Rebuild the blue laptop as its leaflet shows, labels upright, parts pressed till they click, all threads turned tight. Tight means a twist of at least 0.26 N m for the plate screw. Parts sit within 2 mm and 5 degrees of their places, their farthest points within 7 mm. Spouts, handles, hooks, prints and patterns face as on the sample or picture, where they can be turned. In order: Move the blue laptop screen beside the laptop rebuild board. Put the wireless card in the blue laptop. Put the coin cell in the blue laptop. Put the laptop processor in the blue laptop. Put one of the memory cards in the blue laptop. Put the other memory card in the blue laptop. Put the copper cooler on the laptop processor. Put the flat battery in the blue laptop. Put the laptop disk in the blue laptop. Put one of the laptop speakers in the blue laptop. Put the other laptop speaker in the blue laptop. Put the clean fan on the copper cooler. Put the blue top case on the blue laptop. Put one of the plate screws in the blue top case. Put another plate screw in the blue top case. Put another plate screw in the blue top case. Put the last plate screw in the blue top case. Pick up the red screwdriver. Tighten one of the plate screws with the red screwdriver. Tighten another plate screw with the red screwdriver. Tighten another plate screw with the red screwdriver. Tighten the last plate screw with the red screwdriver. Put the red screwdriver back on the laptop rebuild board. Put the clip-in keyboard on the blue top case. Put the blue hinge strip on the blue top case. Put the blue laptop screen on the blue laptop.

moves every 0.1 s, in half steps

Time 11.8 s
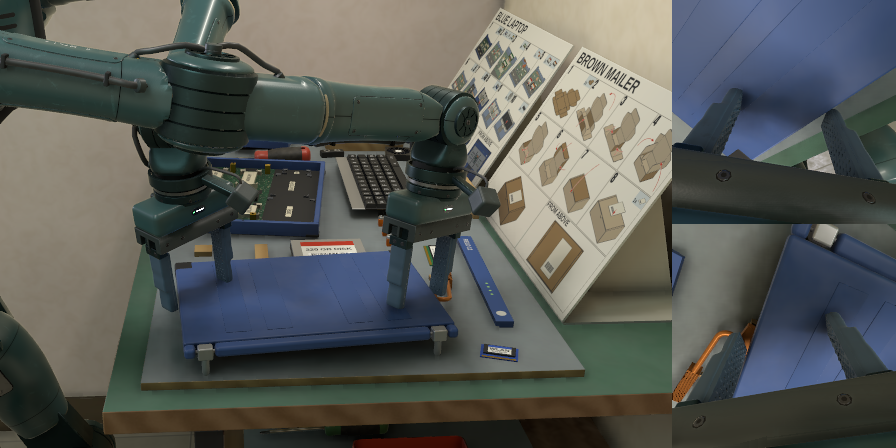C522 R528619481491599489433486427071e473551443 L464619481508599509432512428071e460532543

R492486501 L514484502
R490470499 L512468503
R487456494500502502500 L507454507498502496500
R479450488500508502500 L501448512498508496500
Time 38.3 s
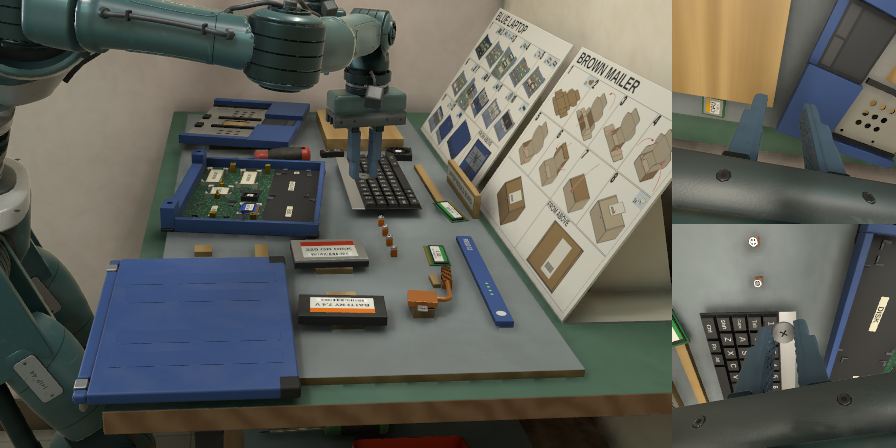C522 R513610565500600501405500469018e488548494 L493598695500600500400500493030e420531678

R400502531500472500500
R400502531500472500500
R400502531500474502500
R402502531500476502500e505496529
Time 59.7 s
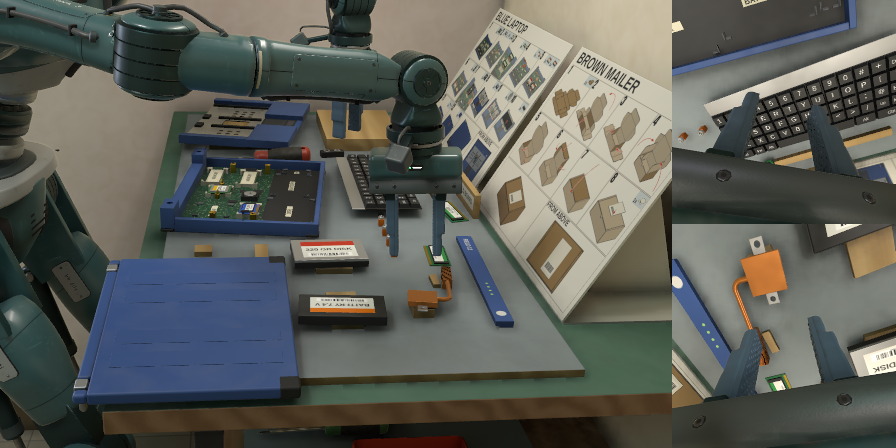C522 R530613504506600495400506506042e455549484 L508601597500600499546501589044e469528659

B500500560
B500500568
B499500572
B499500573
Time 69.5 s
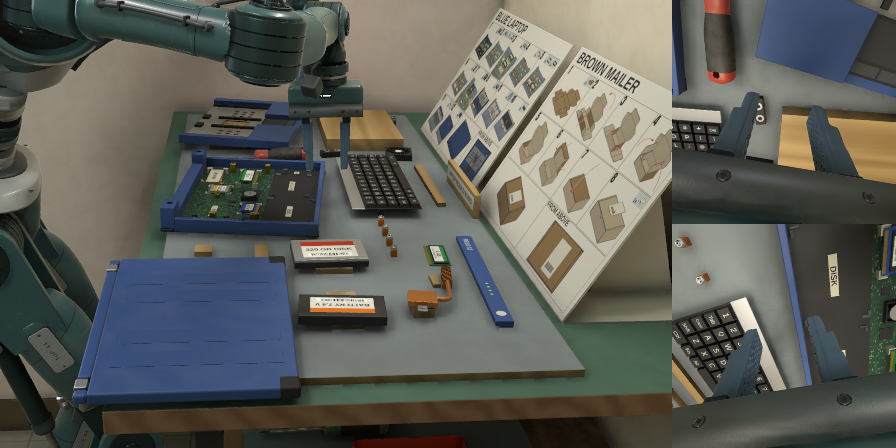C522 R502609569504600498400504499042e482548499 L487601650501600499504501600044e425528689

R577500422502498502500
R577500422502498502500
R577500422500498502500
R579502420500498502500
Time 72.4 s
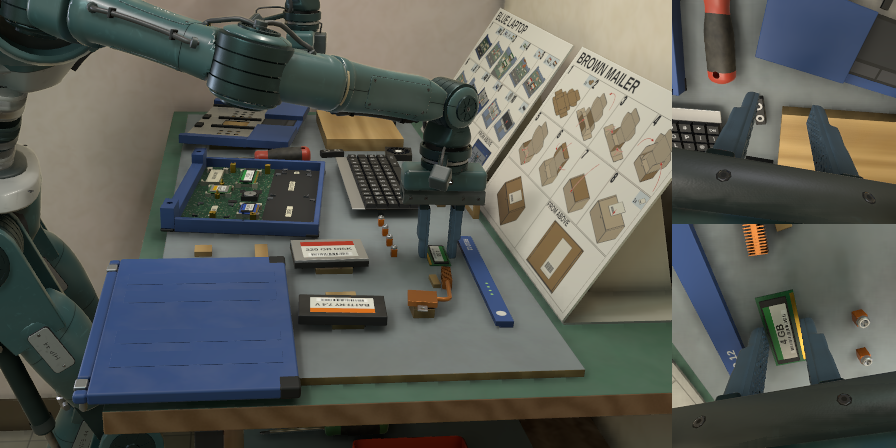C522 R539627531500600500400500495029e478553492 L487601650501600499504501600044e425528689

hold
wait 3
R500476500
R498450502500498500500
R489426509500484500500
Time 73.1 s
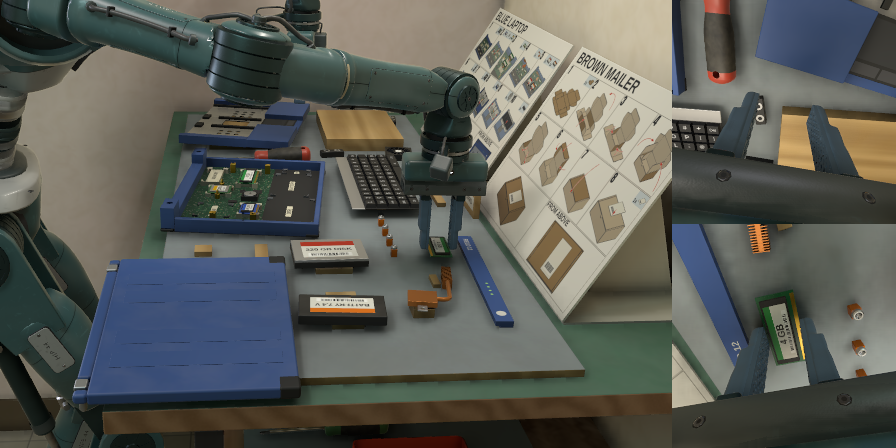C522 R539622531500600500400500494029e478551491 L487601650501600499504501600044e425528689

R473420521500468500500
R447442542500450502500
R427474558500438502500
R420494564500430502500
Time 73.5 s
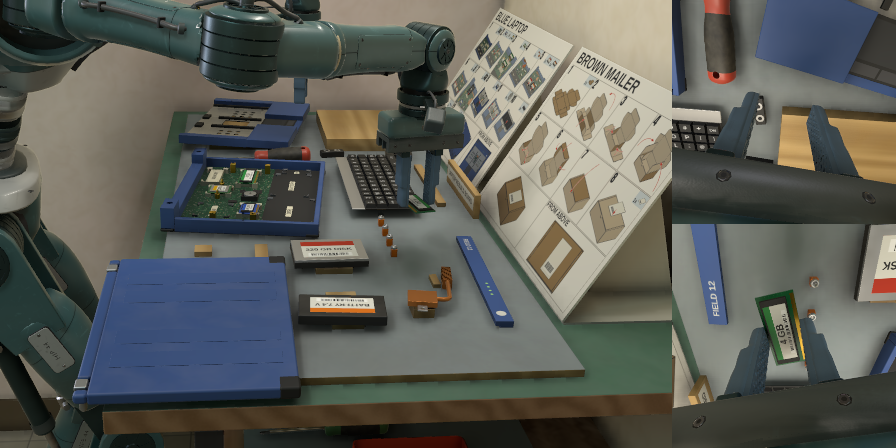C522 R529610539500600500408500462029e476547487 L487601650501600499504501600044e425528689

R420500564500428500500
R425502562500428500500e502496502
R429502558500428502500e505492507
R431500555500428502500
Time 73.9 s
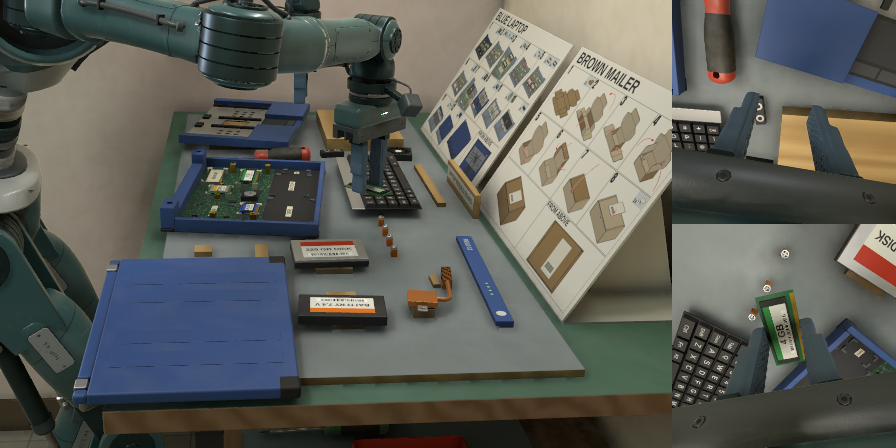C522 R513610552500600500441500420029e476546487 L487601650501600499504501600044e425528689

R434500553500428502500
R434500553500428500500
R436500553500428500500
R436500551500428502500
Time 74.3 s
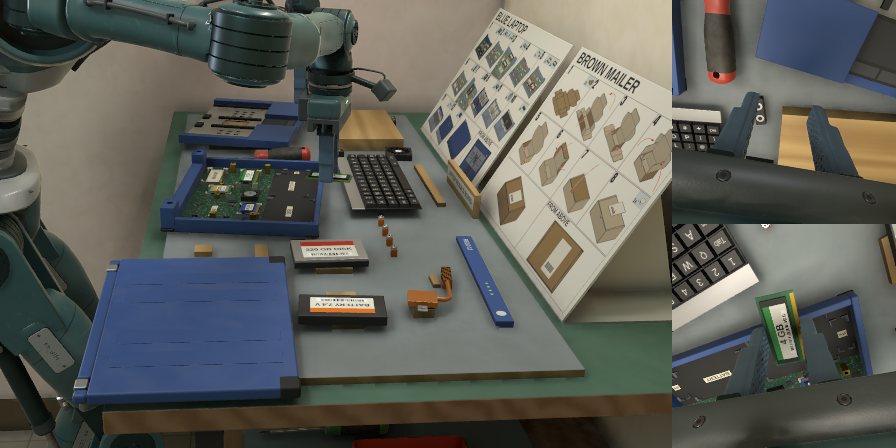C522 R499610563500600500490500400029e479547491 L487601650501600499504501600044e425528689

R436502551500428502500
R436502551500428500500
R436500553500428500500
R436500553500430502500
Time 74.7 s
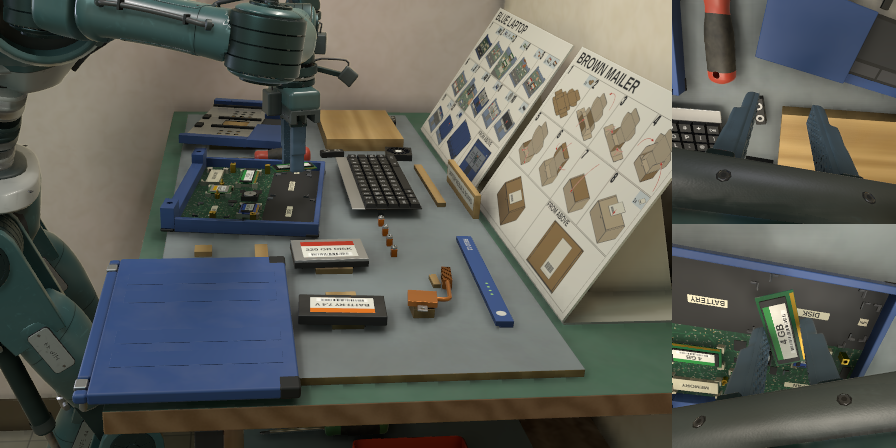C522 R484610574500600500543500410029e482548500 L487601650501600499504501600044e425528689

R434500553500428502500
R431500555502428500500e517498562
R427500558502428500500e516498570
R423500562500428500500e515502584
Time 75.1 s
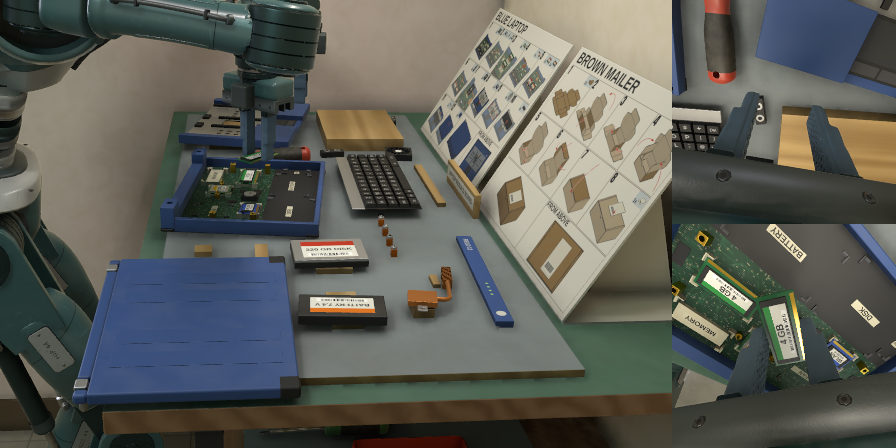C522 R470609586500600500583500445029e486548513 L487601650501600499504501600044e425528689

R420504564500430500500e512504590
R427516562500436500500
R436532553500444502500
R460544530500462502500
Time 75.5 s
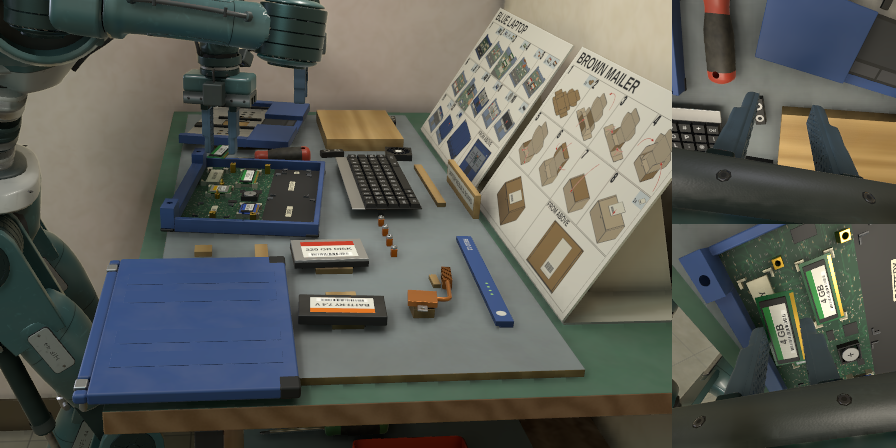C522 R454613599499600499599500490029e487550532 L487601650501600499504501600044e425528689

R487546511502480500500
R500530500
hold
hold
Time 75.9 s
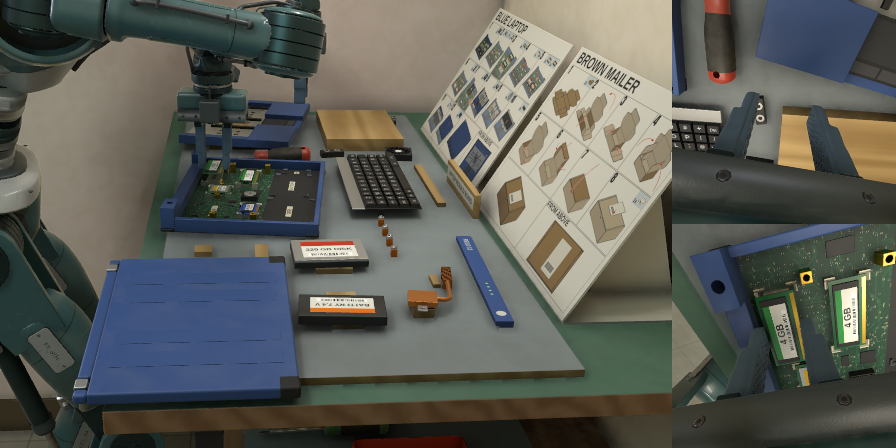C522 R452619600499600500600501499029e487554534 L487601650501600499504501600044e425528689

hold
hold
R502504500
R504510500
R504512500
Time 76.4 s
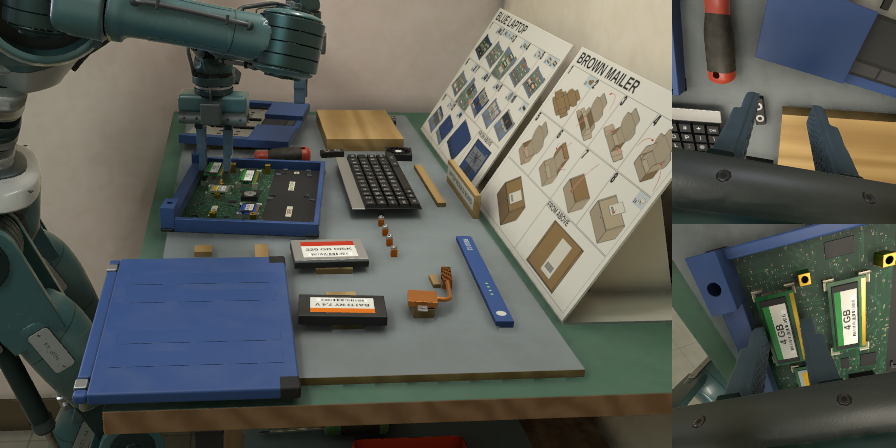C522 R452621600499600500600501499029e487554534 L487601650501600499504501600044e425528689

R502510500
hold
hold
hold
R498504500
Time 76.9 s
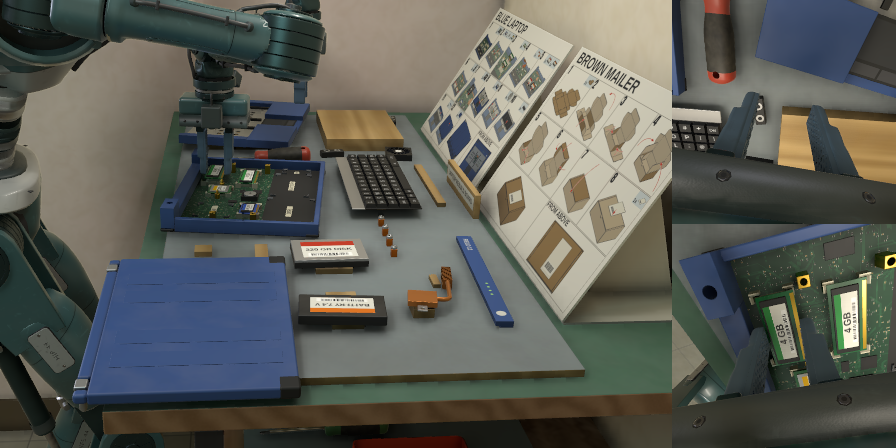C522 R452622600499600500600501499029e487555534 L487601650501600499504501600044e425528689

R496506498
hold
R500502500
R500502500
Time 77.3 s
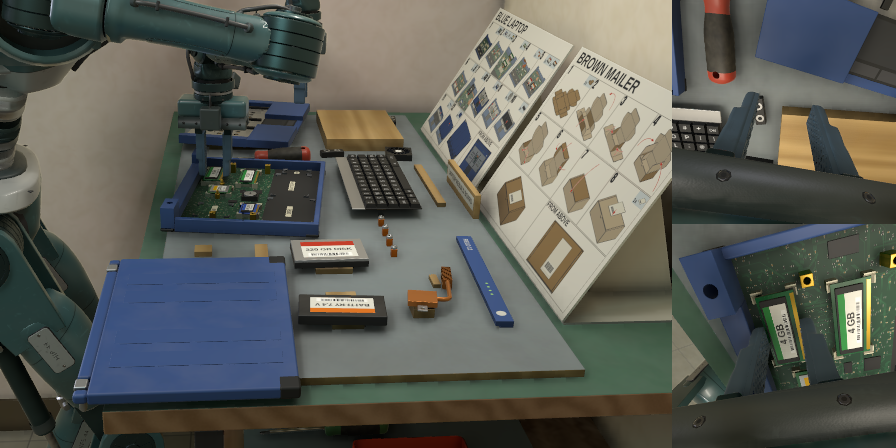C522 R452622600499600500600501499029e486555534 L487601650501600499504501600044e425528689

hold
hold
R502500500500500500510
R502500500500500500505
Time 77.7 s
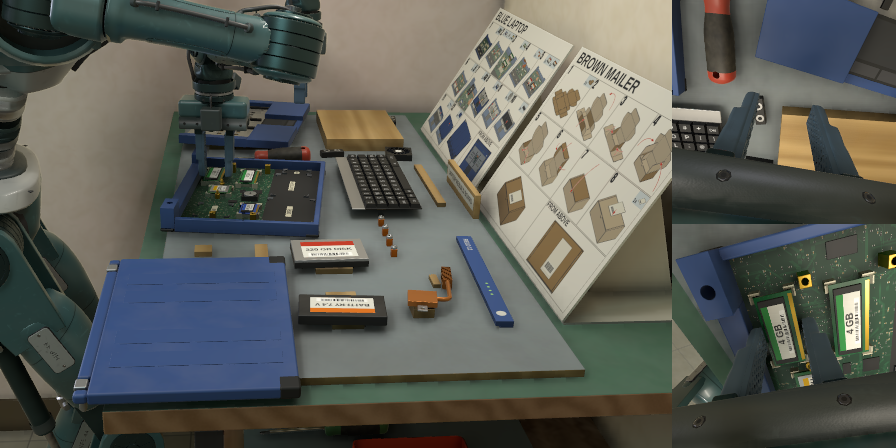C522 R453623600500600500600500498037e486555533 L487601650501600499504501600044e425528689

R500500500
hold
R500498500
R500494500
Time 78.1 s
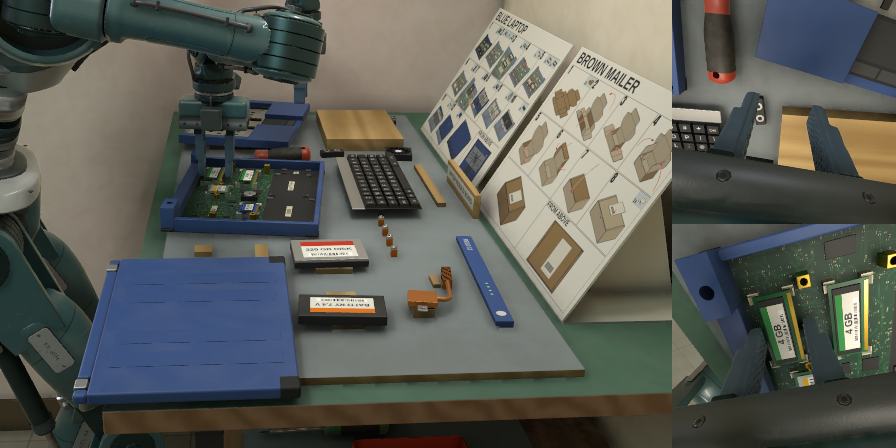C522 R452622600499600500600501499034e486555533 L487601650501600499504501600044e425528689

R500492500
R500492500
hold
hold
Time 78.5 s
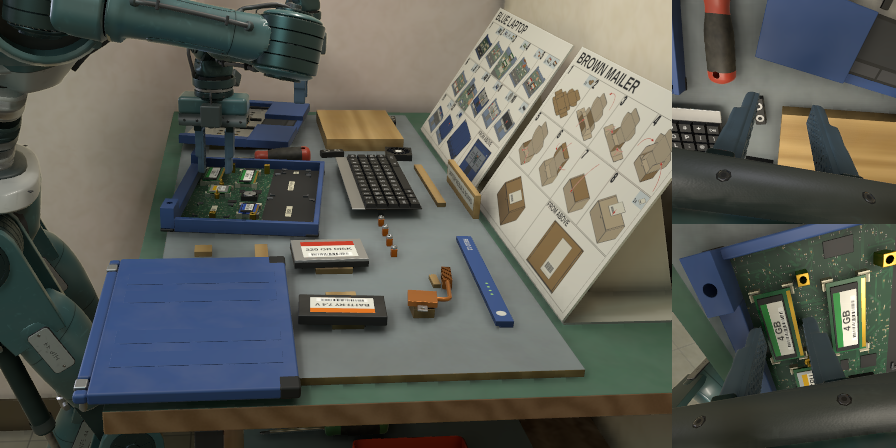C522 R452621600499600500600501499034e487554533 L487601650501600499504501600044e425528689

hold
R498500502500500500476
hold
R498500502
hold
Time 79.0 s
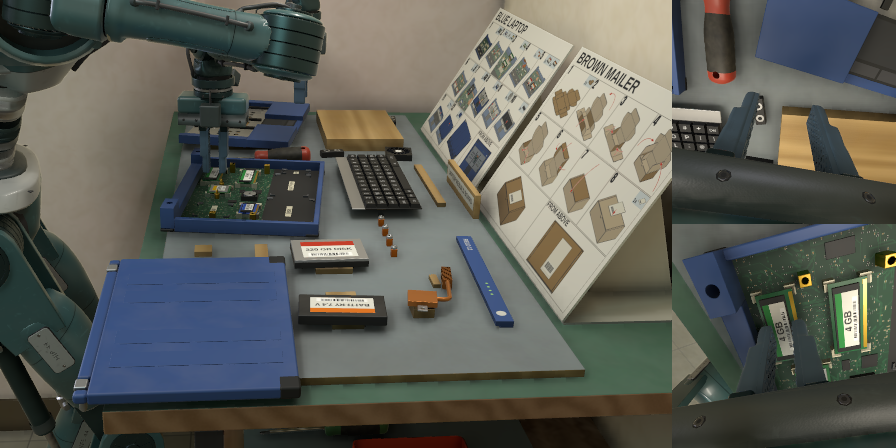C522 R452621600499600500600501499011e487554534 L487601650501600499504501600044e425528689

R500502500
R500504500
R500508500
R500512500
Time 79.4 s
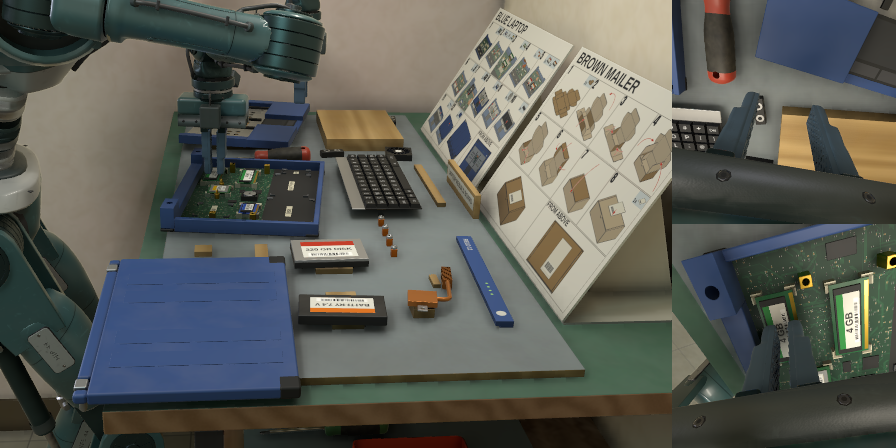C522 R452622600499600500600501499010e486555534 L487601650501600499504501600044e425528689

R500516500
R500522500
R500528500
R500534500
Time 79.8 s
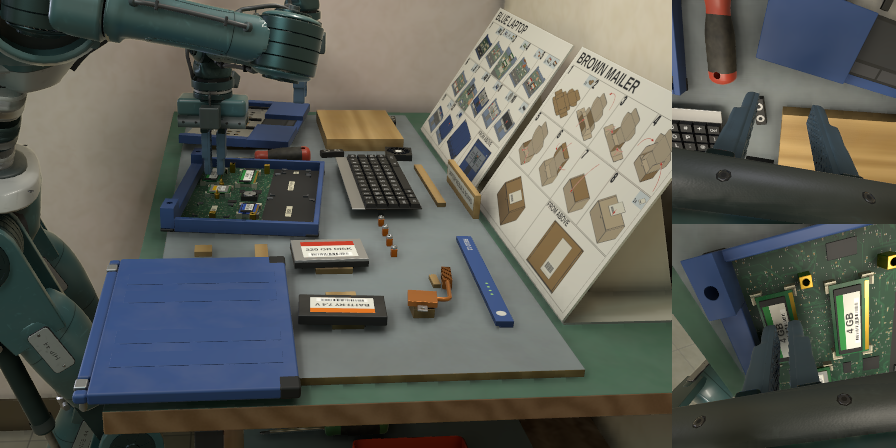C522 R452622600500600500600500499010e486555534 L487601650501600499504501600044e425528689

R500536500
hold
hold
R500516500
R500498500
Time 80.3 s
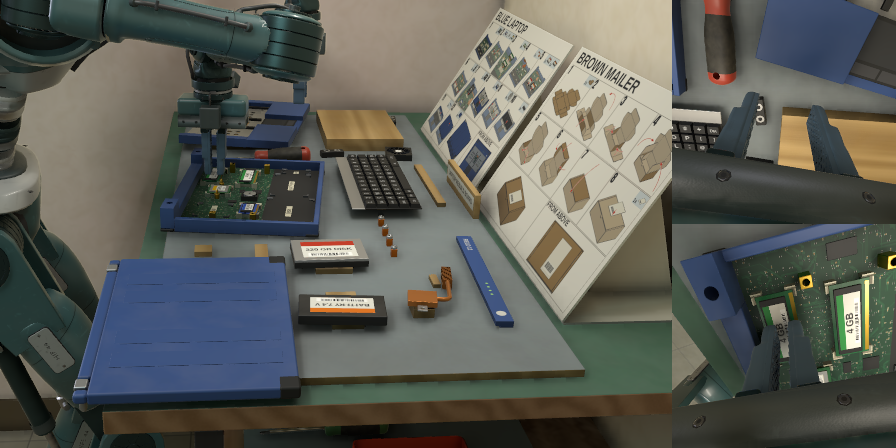C522 R452622600499600500600501499010e486555534 L487601650501600499504501600044e425528689

R498474500
R500450496500504500538
R515438475500520500500
R531442453500536500500
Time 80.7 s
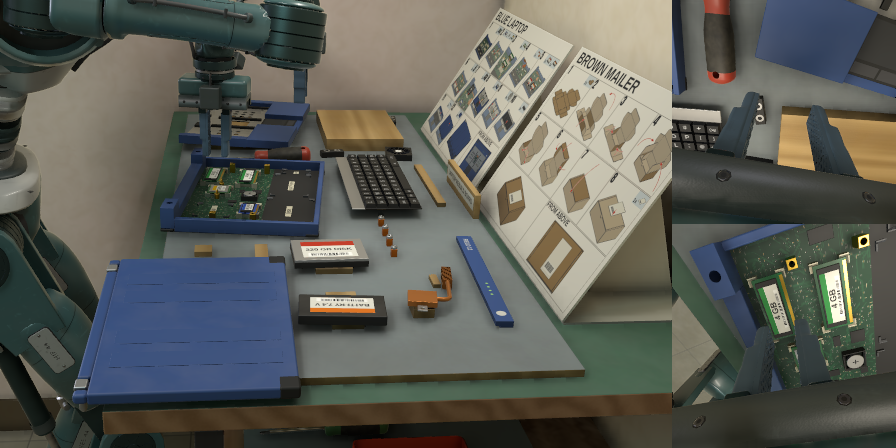C522 R454612597499600500599501489025e487550531 L487601650501600499504501600044e425528689

R548462431500548500500
R556486418500554500500
R558498410500560500500
R558500410500564500500
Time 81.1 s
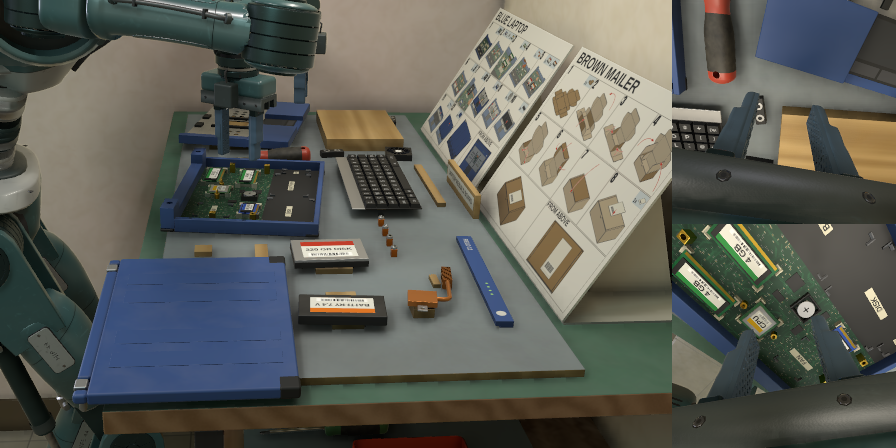C522 R466608579499600500586501449048e486547509 L487601650501600499504501600044e425528689

R558500412498568500500
R558502414498570500500
R556502416500570500500
R556500416500570500500
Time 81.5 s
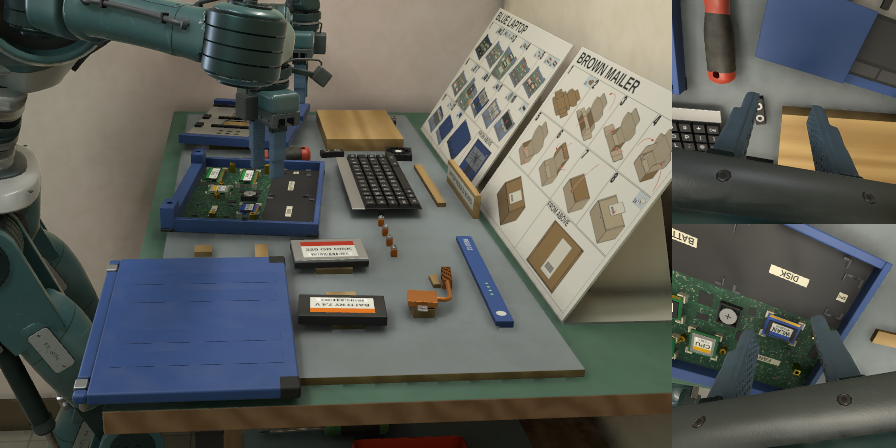C522 R478609561499600500550501413048e477546488 L487601650501600499504501600044e425528689

R554500417498570500500
R553500421498570500500
R553500421500570500500
R551500421500570500500
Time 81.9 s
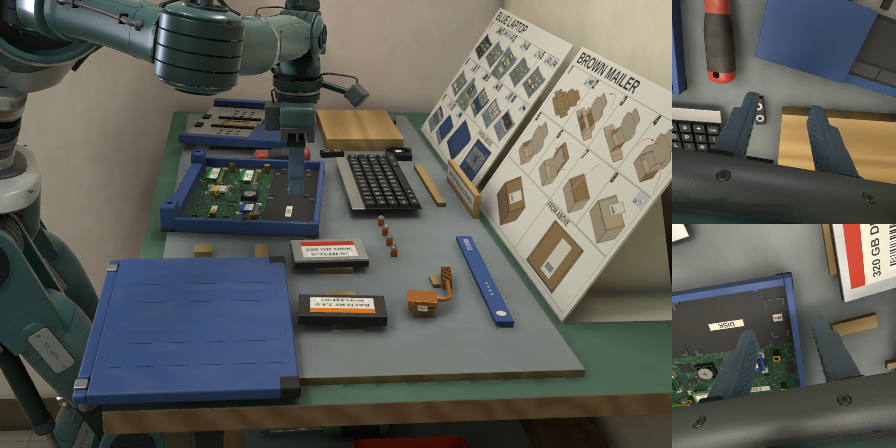C522 R490608544499600500499500400048e467545475 L487601650501600499504501600044e425528689

R551500421498570500500e462486462
R553502421498570500500
R555500422500570498500
R553500419500570498500
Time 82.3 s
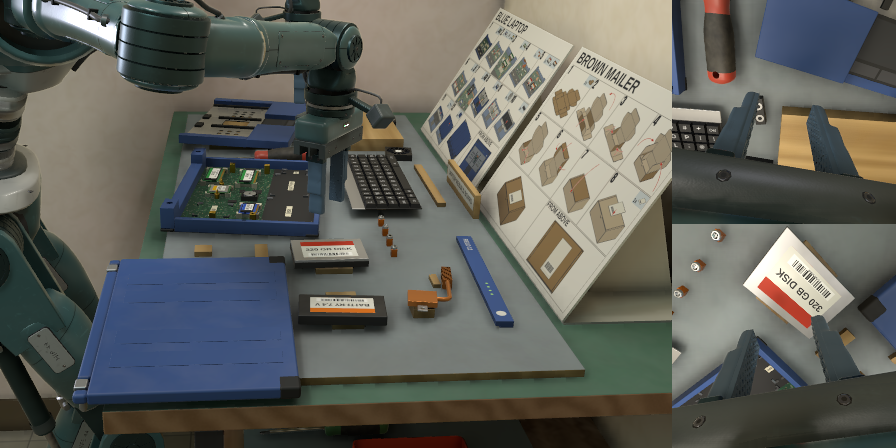C522 R502609527499600500449500414048e459543467 L487601650501600499504501600044e425528689

R554500417498570500500
R556500416498570500500
R558500414500568500500
R558500412500566500500
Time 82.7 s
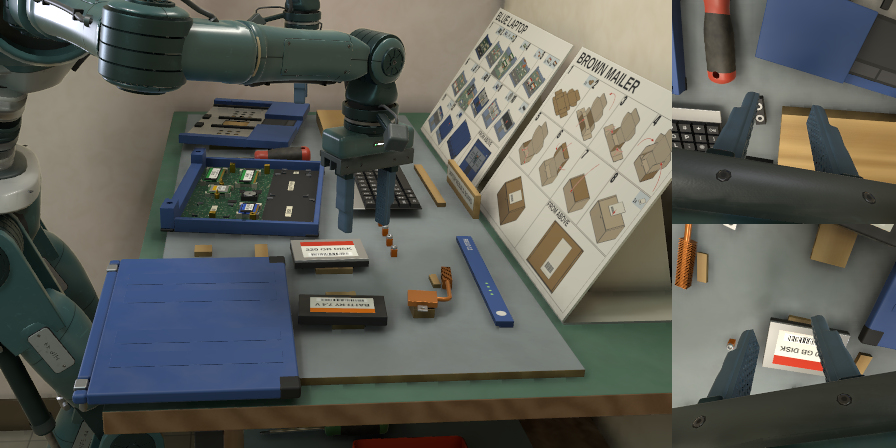C522 R514609509499600500413499451048e455543464 L487601650501600499504501600044e425528689

R558500410500564500500
R558502412498560498500
R556506416498554498500
R551514423498548500500
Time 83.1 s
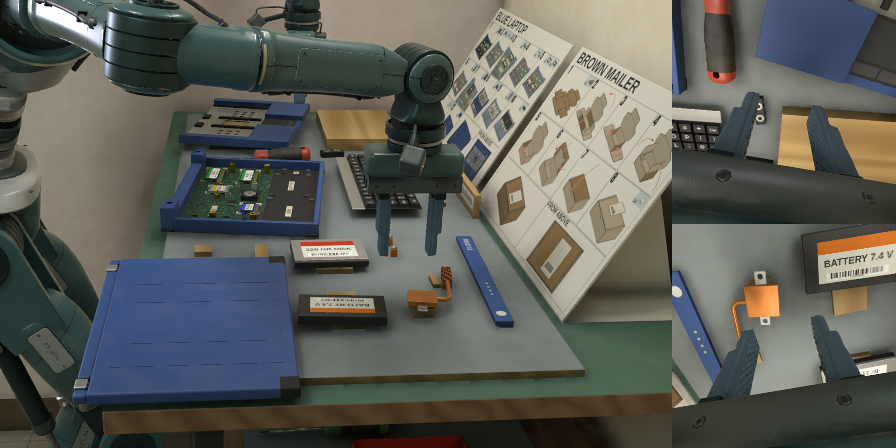C522 R526609490499600500400499493048e456543465 L487601650501600499504501600044e425528689

R534530451500536500500
R516538480500524498500
R504528496498510498500e504498502
R500510500
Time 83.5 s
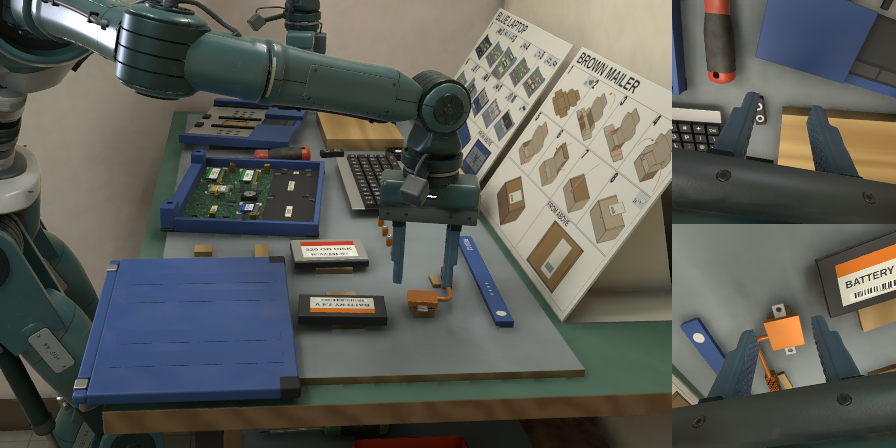C522 R530615485499600500400499508048e459545467 L487601650501600499504501600044e425528689

R500500502500500500500
R500500500
hold
R500502500
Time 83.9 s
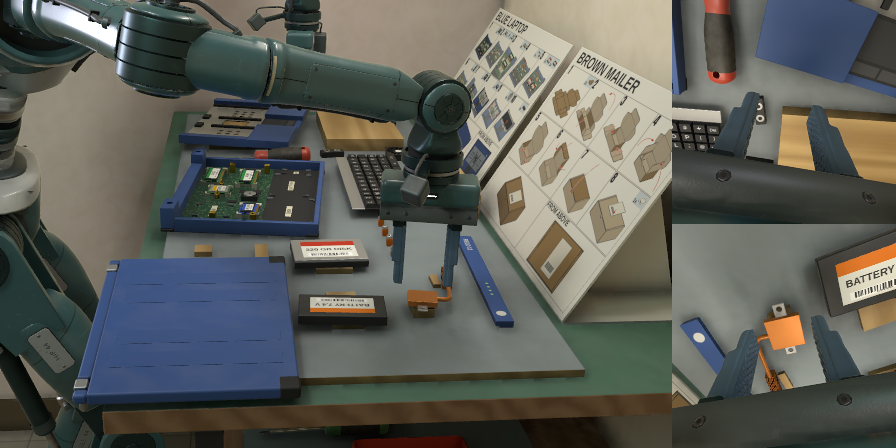C522 R530615485499600500400499508048e459544467 L487601650501600499504501600044e425528689

R502512500494498499500
R504524500490498499500
R504530500490498499500
R502528500492498499500
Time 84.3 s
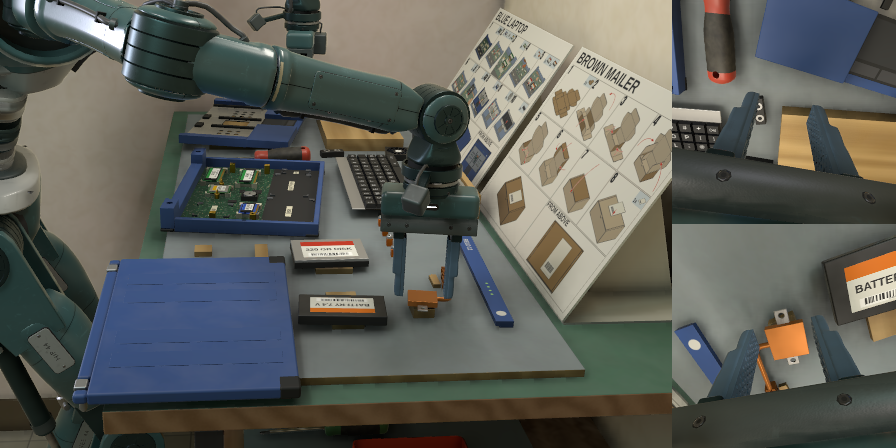C522 R530620485500600494400500507048e460545469 L487601650501600499504501600044e425528689

R502522500
R500518500
hold
hold
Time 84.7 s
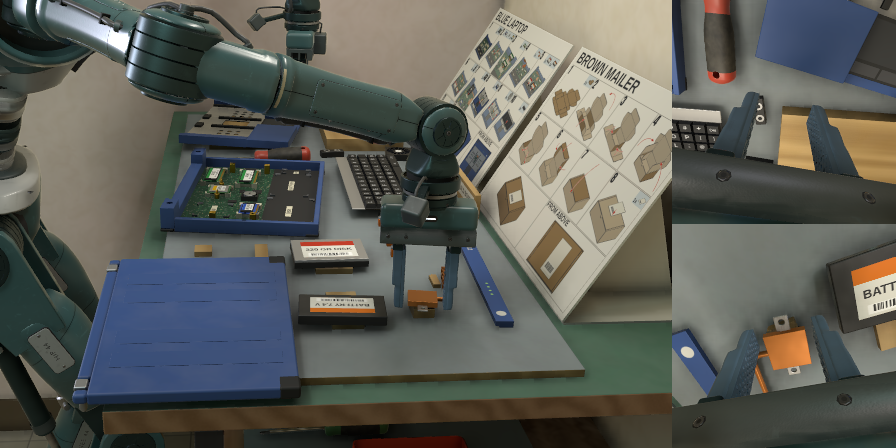C522 R530623485500600493400501506048e461546469 L487601650501600499504501600044e425528689

hold
R500500500500500500475
R500500500
hold
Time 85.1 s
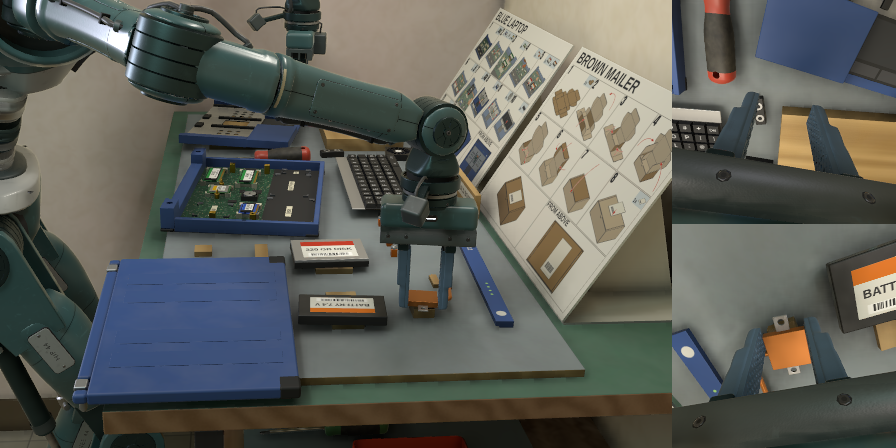C522 R530623485500600493400501506035e461546469 L487601650501600499504501600044e425528689

hold
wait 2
R500476500
R498450502500498500500
R490430515500484498500
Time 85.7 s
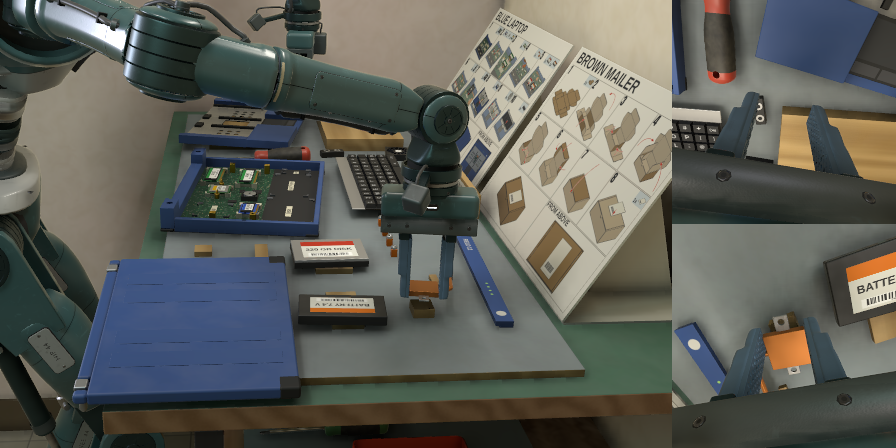C522 R530618486500600493400501506035e460545468 L487601650501600499504501600044e425528689

R478426532502468500500
R462448556502454502500
R447476577502444500500
R440494586500436500500
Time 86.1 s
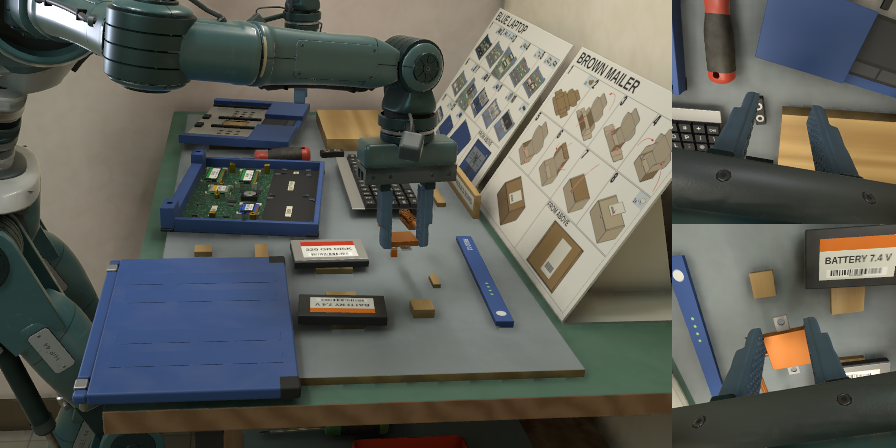C522 R523607497503600494403501474035e455542464 L487601650501600499504501600044e425528689

R440500584502432502500
R440502584502430502500
R443502580502430502500
R447502577502430502500
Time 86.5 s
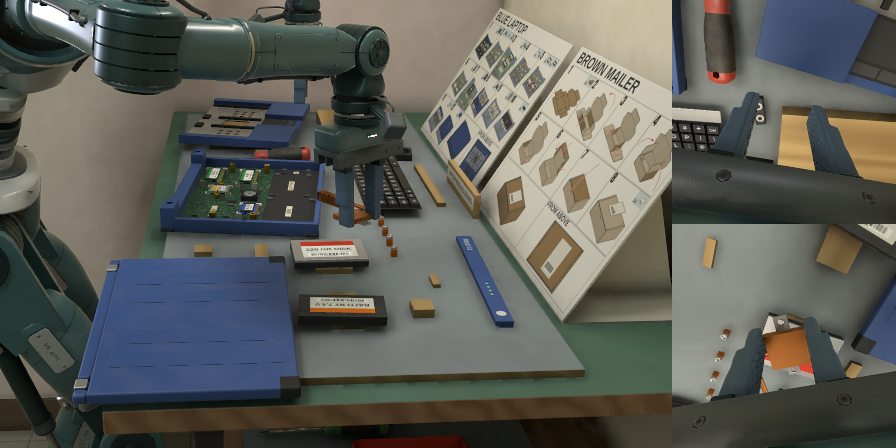C522 R510607514505600496429501430035e454543464 L487601650501600499504501600044e425528689

R447502577502430502500
R447502575502430502500e519496512
R450500573500430502500
R450500571500430502500
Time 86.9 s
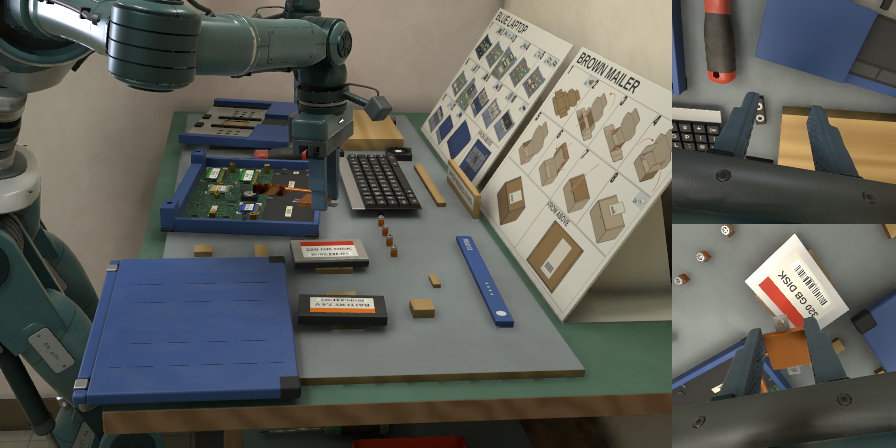C522 R498607530504600500474501404035e458542466 L487601650501600499504501600044e425528689

R450502571500430504500
R450502571500430502500
R450500571500430502500
R448500571500430502500
